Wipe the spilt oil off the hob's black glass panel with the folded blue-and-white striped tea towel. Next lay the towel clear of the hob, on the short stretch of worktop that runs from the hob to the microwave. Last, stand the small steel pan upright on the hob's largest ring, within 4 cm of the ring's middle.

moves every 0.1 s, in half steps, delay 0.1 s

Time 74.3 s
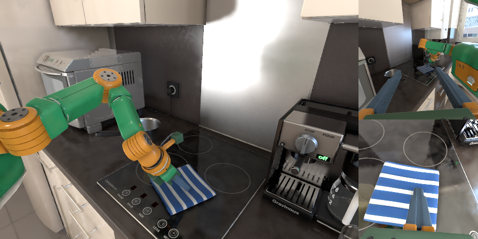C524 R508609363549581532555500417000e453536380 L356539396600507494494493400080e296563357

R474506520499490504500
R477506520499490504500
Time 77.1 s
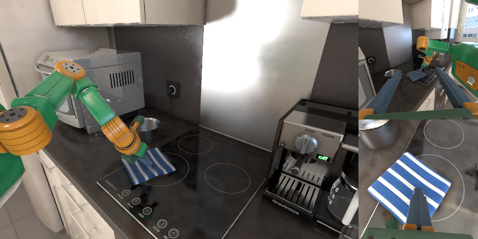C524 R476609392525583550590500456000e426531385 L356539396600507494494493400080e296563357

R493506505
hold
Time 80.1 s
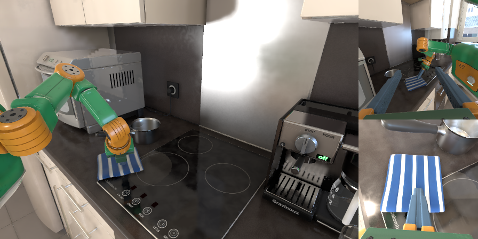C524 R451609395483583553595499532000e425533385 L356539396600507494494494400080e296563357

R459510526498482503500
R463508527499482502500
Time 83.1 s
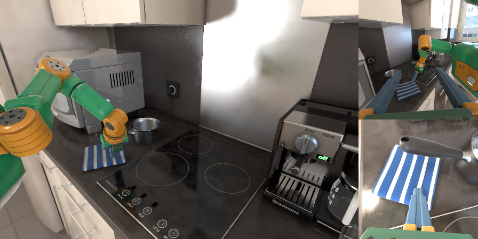C524 R439610408471583547585500552000e417529383 L356539395600507494494494400080e296563357

R466508517500488503500
R468508515502488501500
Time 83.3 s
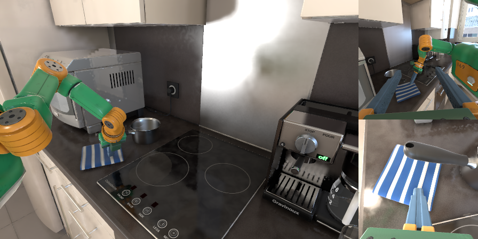C524 R436610410469583546583500556000e415529382 L356539396600507494494494400080e296563357

R468508515500490500500
R470508515499490502500
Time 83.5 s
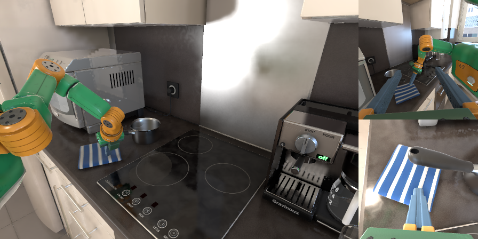C524 R433610411467583545581500559000e413529382 L356539396600507494494493400080e296563357

R480508510
hold
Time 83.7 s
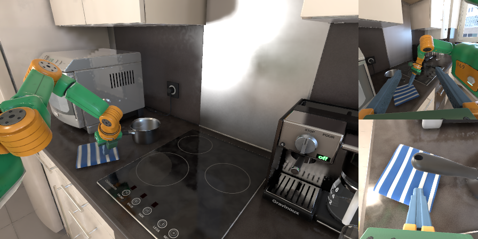C524 R430610412466583544579500561000e411530381 L356539396600507494494494400080e296563357

hold
hold
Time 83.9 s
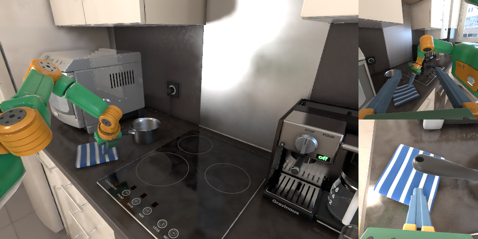C524 R430610412466583544579500562000e411530381 L356539396600507494494493400080e296563357

R504484498499508502510
R513460493499516502512e495464486
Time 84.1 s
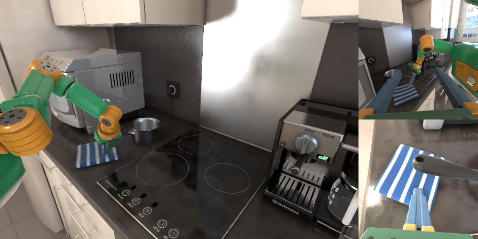C524 R430610412466583544579501561000e411530381 L356539396600507494494493400080e296563357

R524432489499526502500e508432473
R532420485498532503507e515412461 L501498493
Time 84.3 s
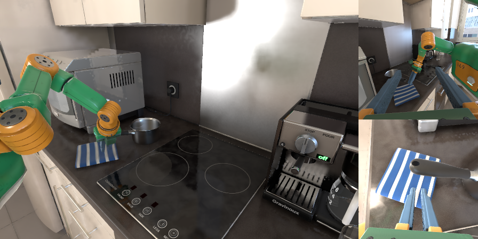C524 R432605412469583546583501555012e410526380 L356539397600507494494493400080e296563357

R544426496496536505500e517430465
R554446515496536505506e515464481
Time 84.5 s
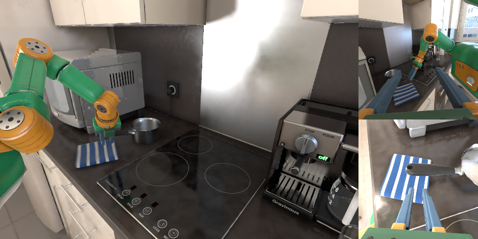C524 R435596411474583549590503544019e412516376 L355539396600507493494493400080e296563357

R565472541496536505500
R570490560498536503507
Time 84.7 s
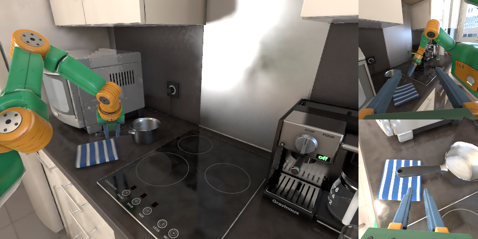C524 R441591413479584551595505531025e413512373 L356539396600507494494493400080e296563357

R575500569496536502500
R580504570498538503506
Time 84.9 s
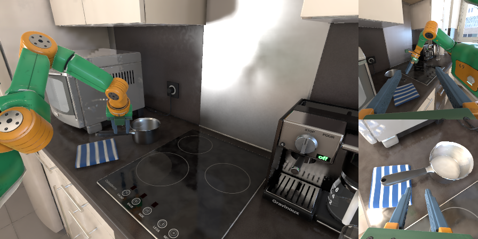C524 R449590420484584551598507519032e417513375 L356539396600507494494493400080e296563357

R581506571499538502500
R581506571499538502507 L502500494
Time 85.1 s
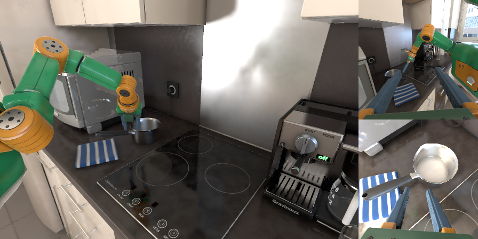C524 R458591428490585552599509505038e421516378 L356539397600507494494493400080e296563357

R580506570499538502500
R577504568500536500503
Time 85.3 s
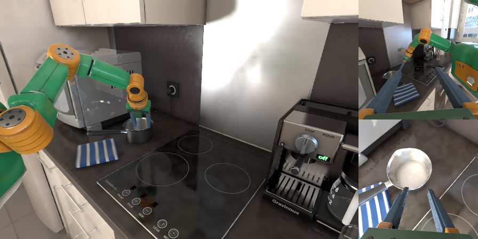C524 R466592436495586551599510492045e426520381 L356539396600507494494493400080e296563357

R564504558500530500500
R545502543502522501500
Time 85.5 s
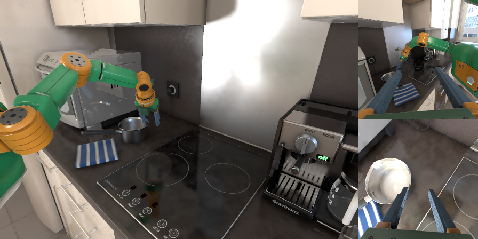C524 R474592443501586550597511479048e432526383 L356539396600507494494493400080e296563357

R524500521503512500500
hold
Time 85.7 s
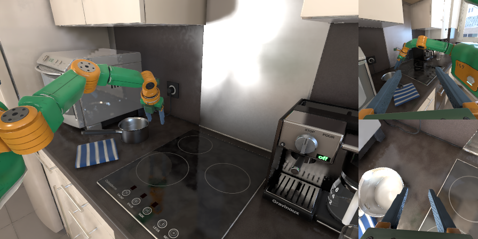C524 R478593447504587550596511473048e437530384 L356539396600507494494493400080e296563357

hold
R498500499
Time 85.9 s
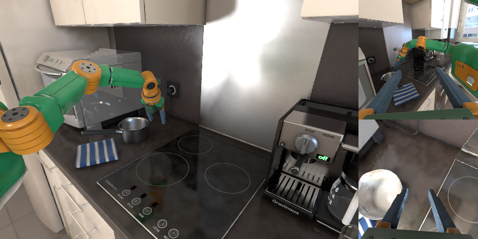C524 R478593447505586550595511472048e438531384 L356539396600507494494493400080e295563357

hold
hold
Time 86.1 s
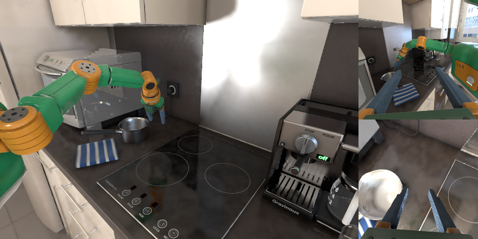C524 R478593447505586551595511472048e437531384 L356539396600507494494493400080e296563357

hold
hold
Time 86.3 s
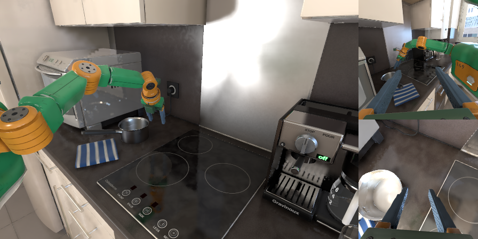C524 R478593447505586551595511472048e437531384 L356539396600507494494493400080e296563357

R475498503500498500500
R449502510501494498500
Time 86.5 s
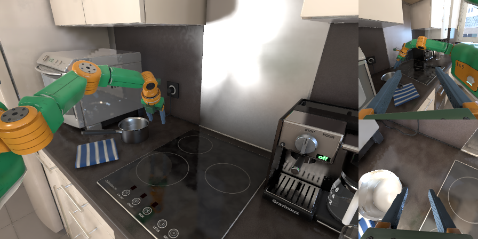C524 R478593447505586551595511472048e437531384 L356539396600507494494493400080e296563357

R436518516501490498500
R441536517500490500497
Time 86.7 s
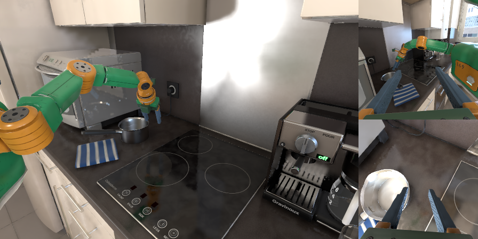C524 R472593449504586551596510475048e434530384 L356539396600507494494493400080e296563357

R465550513
R489556507500498500497
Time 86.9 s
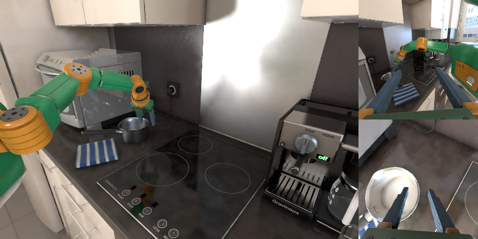C524 R466598451503586551597510478045e430532385 L356539396600507494494493400080e296563357

R502552504
R502540501
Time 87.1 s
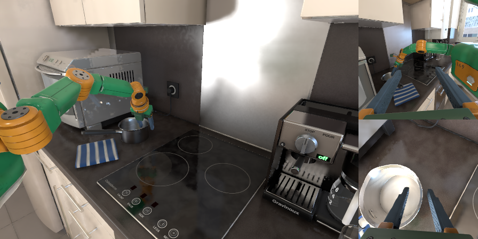C524 R465604452503586551597510478043e431536386 L356539396600507494494493400080e296563357

R501522498
hold
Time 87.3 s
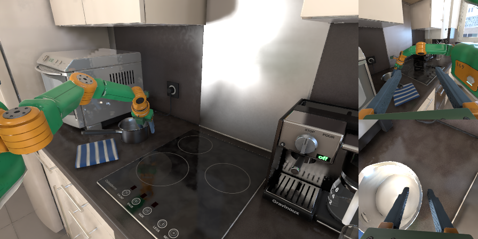C524 R466608453502586551597510478043e432539386 L356539396600507494494493400080e296563357

hold
hold
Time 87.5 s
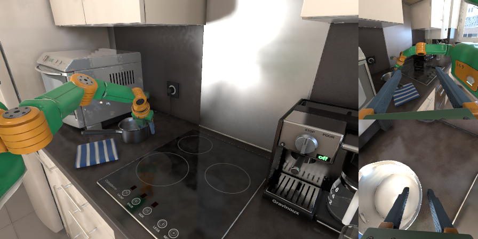C524 R466608453502586551597510478043e432540386 L356539396600507494494493400080e296563357

hold
hold
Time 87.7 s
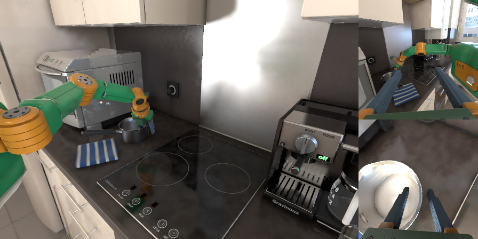C524 R466608453502586551597510478043e432540386 L356539396600507494494493400080e296563357

hold
R501498496
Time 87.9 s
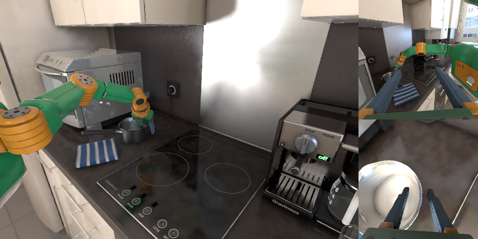C524 R466608453502586551597510478043e432540386 L356539396600507494494493400080e296563357

hold
hold
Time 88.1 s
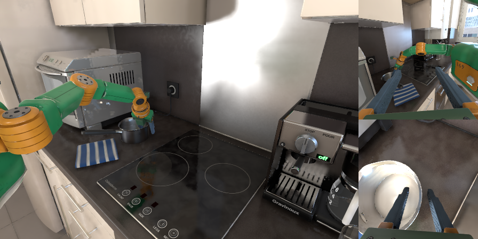C524 R466608453502586551597510478043e432540386 L356539396600507494494493400080e296563357

hold
R500500497500500500460
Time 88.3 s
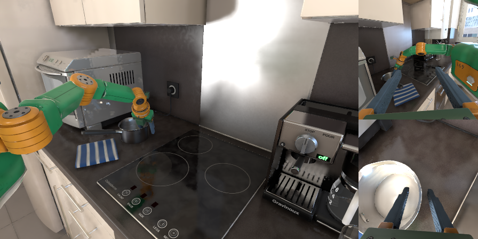C524 R466608453502586551597510478043e432540386 L356539396600507494494493400080e296563357

R500500497500500500460
R501500496500500500460
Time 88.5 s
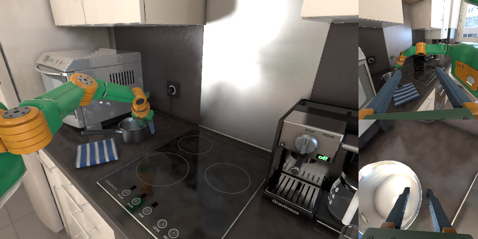C524 R466608453502586551597510478029e432540386 L356539396600507494494493400080e296563357

hold
hold
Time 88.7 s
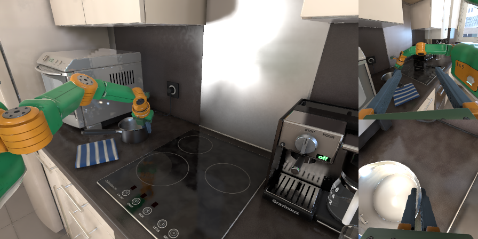C524 R466608453503586551597510478008e432540386 L356539396600507494494493400080e296563357

hold
R498490496
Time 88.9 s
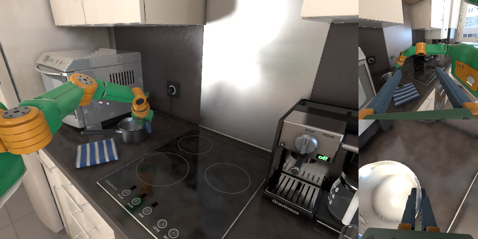C524 R466608453503586551597509478008e432540386 L356539396600507494494493400080e296563357

R498476496
R501462493
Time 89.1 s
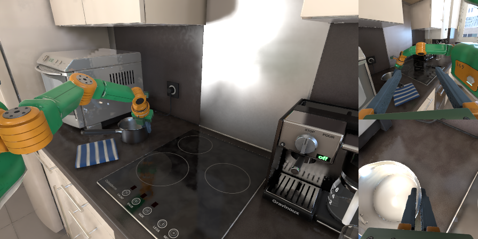C524 R466607453503586551597509478008e432540386 L356539396600507494494493400080e296563357

R504454485
R507454478
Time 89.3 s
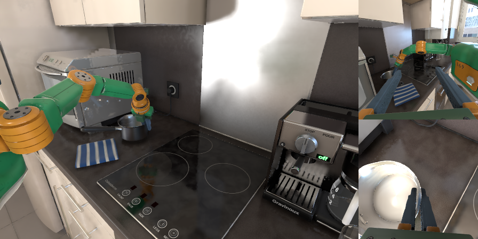C524 R466603452503586551597509479008e431537386 L356539397600507493494493400080e295563357

R510464475
R510478477
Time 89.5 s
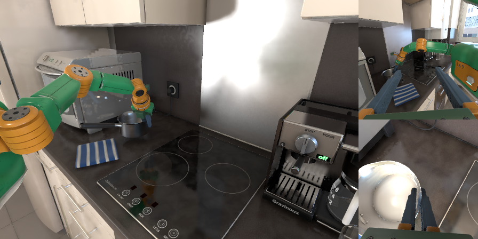C524 R467599450503586551597509479008e430534385 L356539396600507493494493400080e295563357

R505490487
hold
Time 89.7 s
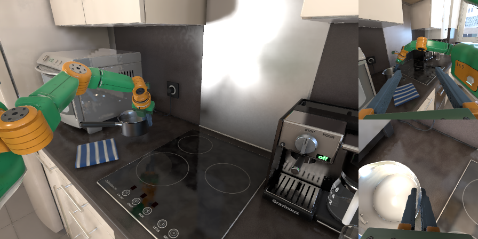C524 R468597448503586551597509479008e430532385 L356539396600507494494493400080e295563357

hold
R498496496500500503500
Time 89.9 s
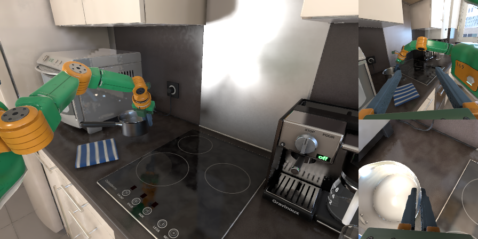C524 R469597448503586551597509478008e430531385 L356539396600507494494493400080e296563357

R498496496
hold
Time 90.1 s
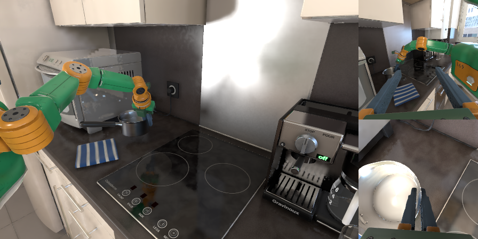C524 R469597449503586551597509478008e430531385 L356539396600507494494493400080e295563357

R498498496500500503500
hold
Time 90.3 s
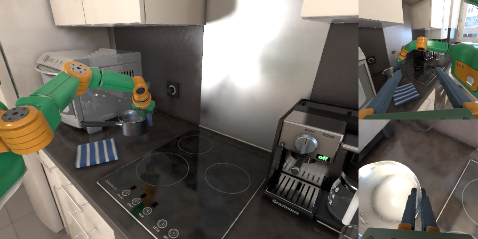C524 R469597449503586551597509478008e430531385 L356539396600507494494493400080e295563357

hold
R499496494500500503500
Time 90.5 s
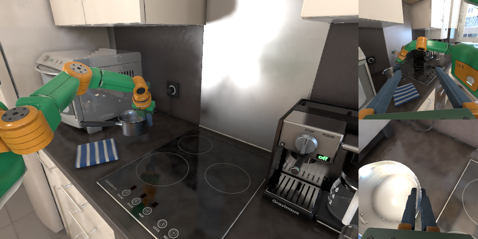C524 R468597449503586551597510478008e430532385 L356539396600507494494493400080e295563357

R500496490500502503500
R510496475500506503500
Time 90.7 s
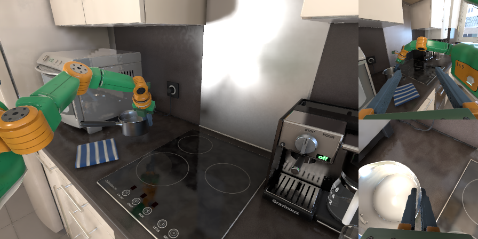C524 R469597448503586551597510478008e430531385 L356539396600507494494493400080e295563357

R519496454500512503500e495478493
R533496429500518503500e493468489
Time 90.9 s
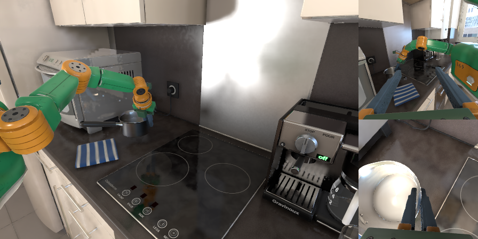C524 R470597446504586551596510475008e430531385 L356539396600507494494493400080e295563357

R540498410499524502500e494466488
R547498402499526502500
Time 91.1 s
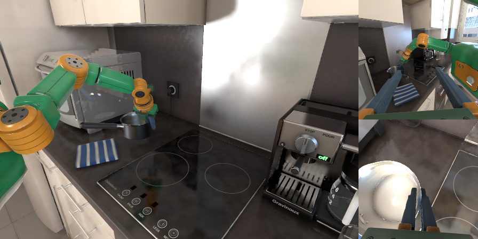C524 R474597438507586551594511469008e429527384 L356539396600507493494493400080e295563357

R547498402498528503500
R547498402498528503500
